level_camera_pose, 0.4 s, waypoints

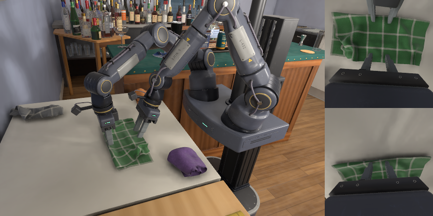R -179 495 632, 6 100 3, -41 0 91, 36. L -74 494 680, -36 92 -16, -41 0 91, 37. Base. Camera 1301, 2 49 87, 100 -4 0
R455624408506600503459500591036 L482623420464592484459500591037 B500500500

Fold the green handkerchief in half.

R455627408 L482626420
